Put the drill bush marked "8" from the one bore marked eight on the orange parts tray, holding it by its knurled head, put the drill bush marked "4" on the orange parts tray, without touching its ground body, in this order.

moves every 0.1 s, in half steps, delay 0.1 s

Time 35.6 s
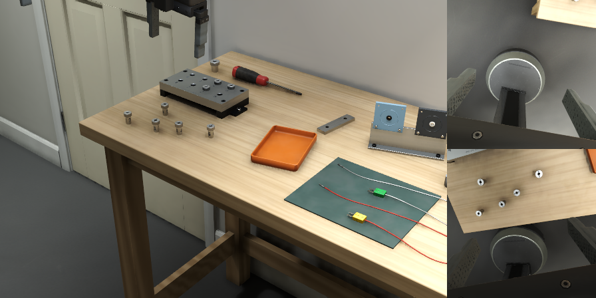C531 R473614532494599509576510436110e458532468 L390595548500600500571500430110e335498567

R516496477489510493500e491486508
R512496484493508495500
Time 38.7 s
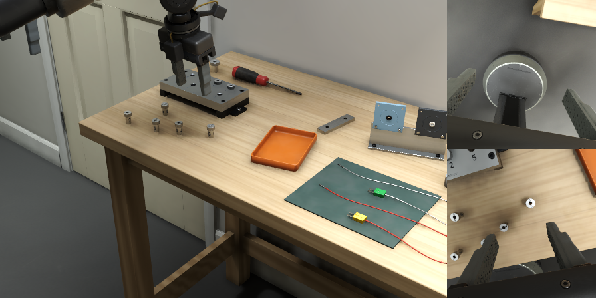C531 R481640540511598514574501433054e456557472 L390619548500600500571500430110e335523567

R527516614519494482500
R528514616522494482500
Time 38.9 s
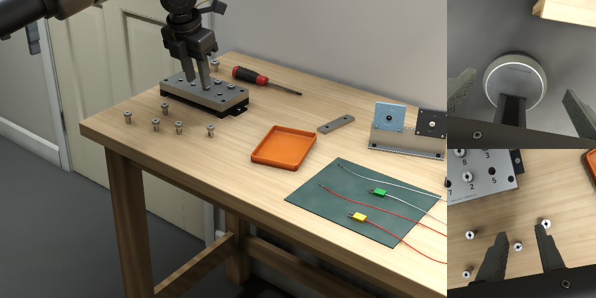C531 R483642550516596521576502435034e453560478 L390620548500600500571500430110e335523567

R527514614522494482500
R527520609522496482500
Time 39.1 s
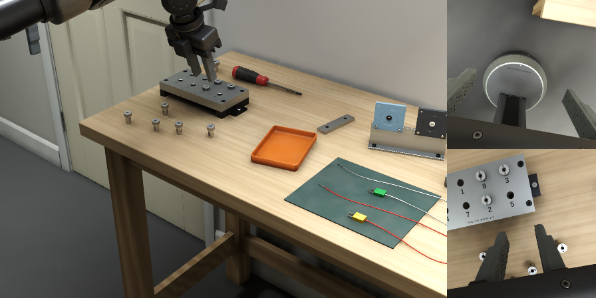C531 R486643562521594528577501436034e449565486 L390620548500600500571500430110e335523567

R525524601521494481500
R519526584520494483500
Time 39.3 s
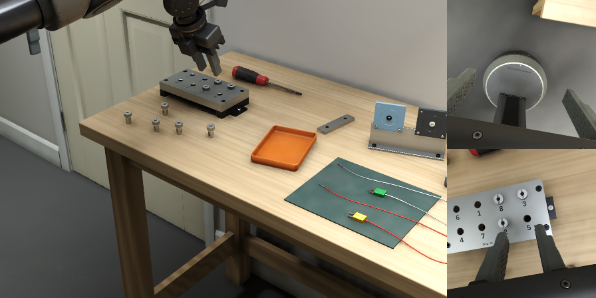C531 R488645572526590534578502438034e444571493 L390620548500600500571500430110e335523567

R516524567522494482500
R515520549522496482500
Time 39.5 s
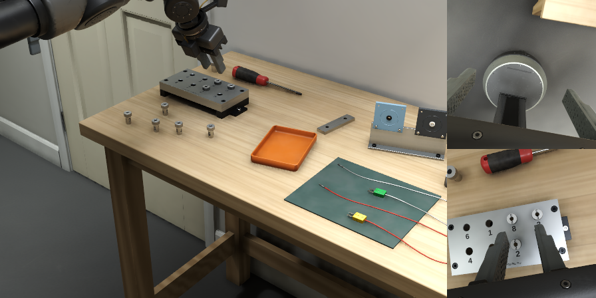C531 R490647581530586541580501439034e439578498 L390620548500600500571500430110e335523567

R512514532520496483500
R506506518514496487500
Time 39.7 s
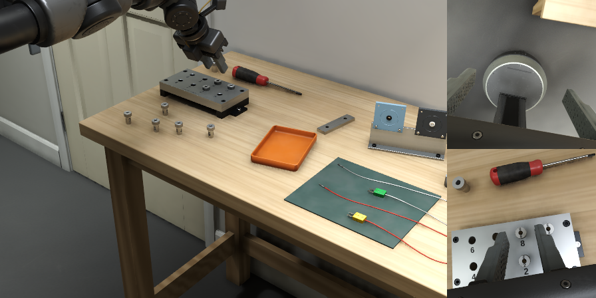C531 R492650586534581547581501441034e439582499 L390620548500600500571500430110e335523567

hold
hold
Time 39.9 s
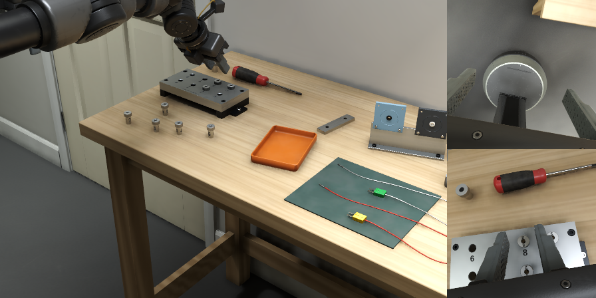C531 R492651588537577552581500442034e441583497 L390620548500600500571500430110e335523567

hold
R500500500
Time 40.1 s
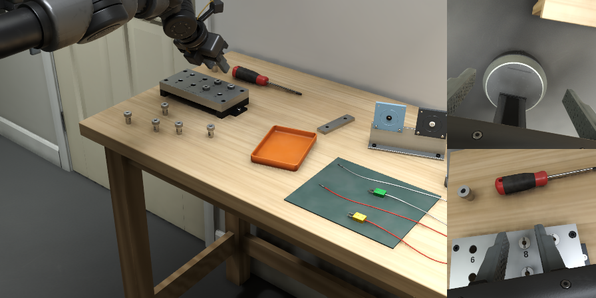C531 R492650588537577552582500442034e442583496 L390620548500600500571500430110e335523567

R500508500500500500495
R500520500
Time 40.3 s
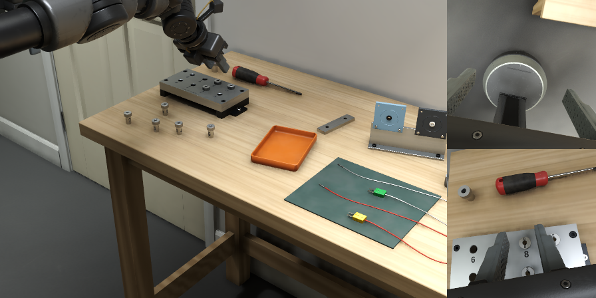C531 R492650589537577552582500442034e442583496 L390620548500600500571500430110e335523567

R498528501
R500530500
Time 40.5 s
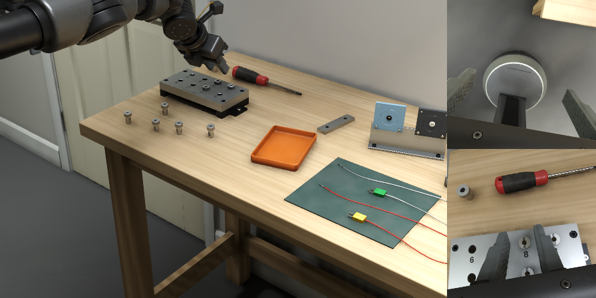C531 R492652589537577552582500442029e441584497 L390620548500600500571500430110e335523567

R500526500
R499524498
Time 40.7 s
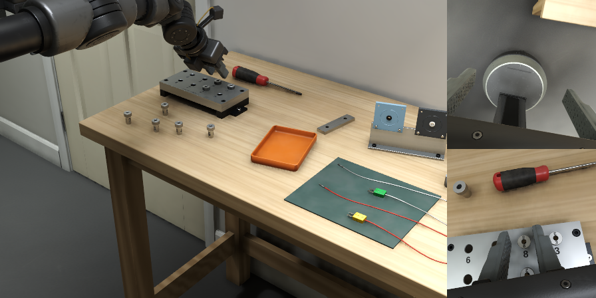C531 R492655589537577552582500442029e441586497 L390620548500600500571500430110e335523567

R499518498
R500510500
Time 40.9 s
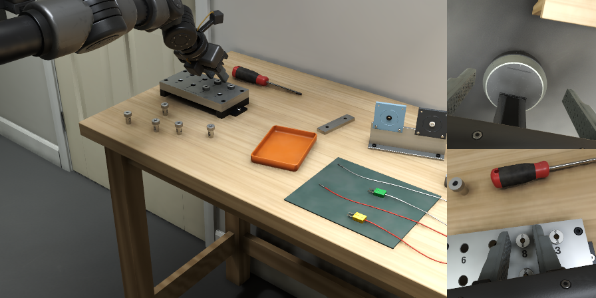C531 R492657589537577552582500442029e440588497 L390620548500600500571500430110e335523567

R500504500
hold
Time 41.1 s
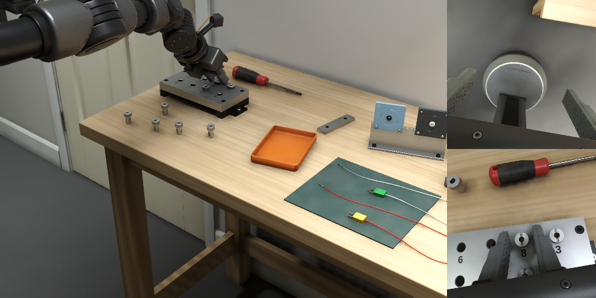C531 R492659588537577552582500442029e440589497 L390620548500600500571500430110e335523567

hold
hold
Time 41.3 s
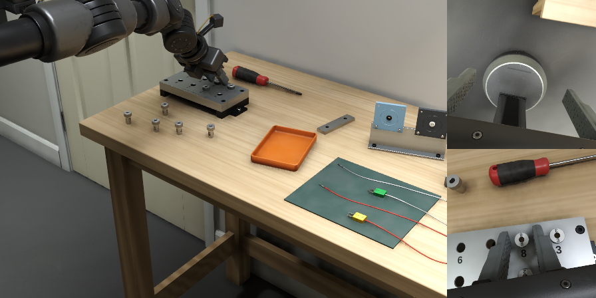C531 R492659589537577552582500442029e440589497 L390620548500600500571500430110e335523567

R500502500500500500484
hold
hold
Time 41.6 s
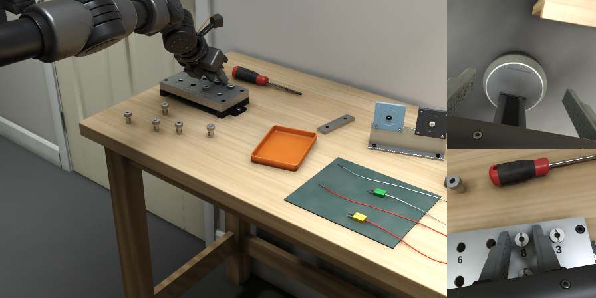C531 R492659589537576553582500442021e440589497 L390620548500600500571500430110e335523567

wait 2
R502502499500500500495
hold
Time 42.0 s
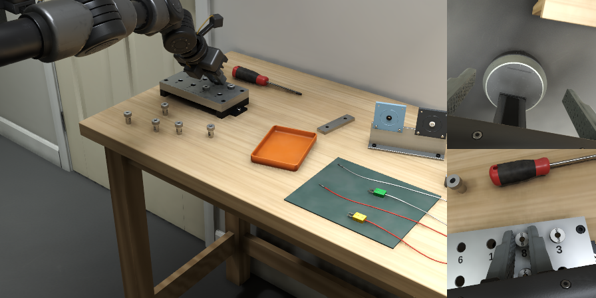C531 R492659589537576553582500442017e440589497 L390620548500600500571500430110e335523567

hold
R502498499
R502492499
R502486499
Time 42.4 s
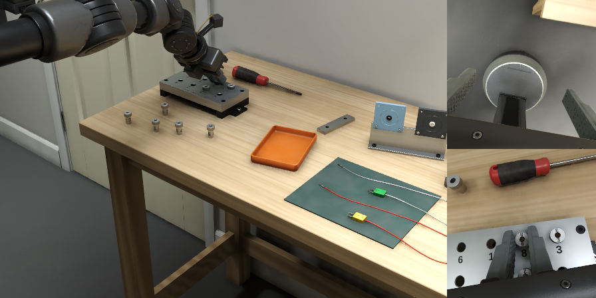C531 R492659589537576553582500442017e440589497 L390620548500600500571500430110e335523567

R502480499
R502478499
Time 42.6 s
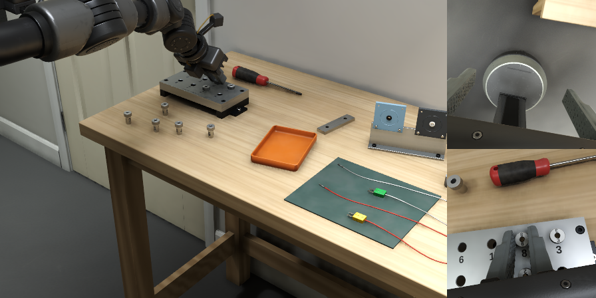C531 R492658589537577553582500442017e441588497 L390620548500600500571500430110e335523567

R502476499
R500476500
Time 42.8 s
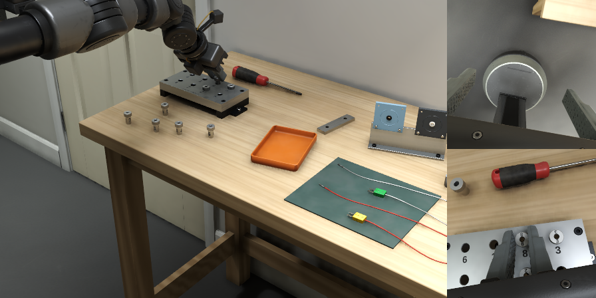C531 R492656589537577553582500442017e441587497 L390620548500600500571500430110e335523567

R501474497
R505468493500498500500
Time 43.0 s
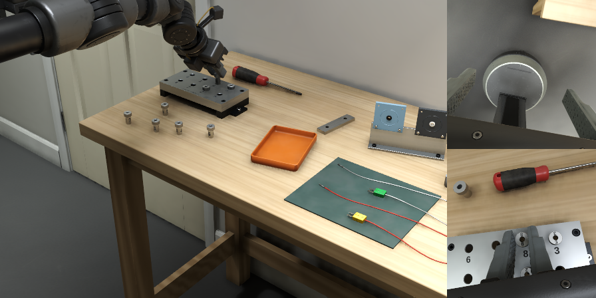C531 R492654588537577553582500442017e442585496 L390620548500600500571500430110e335523567

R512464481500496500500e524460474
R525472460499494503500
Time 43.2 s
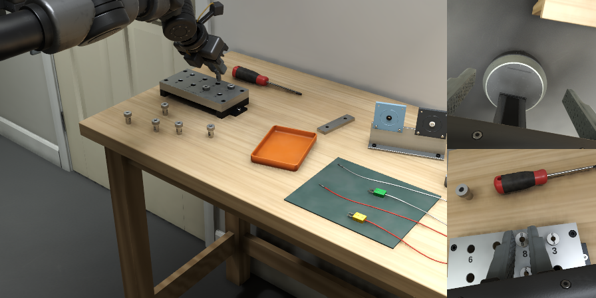C531 R493651588537576553582500442017e443583495 L390620548500600500571500430110e335523567

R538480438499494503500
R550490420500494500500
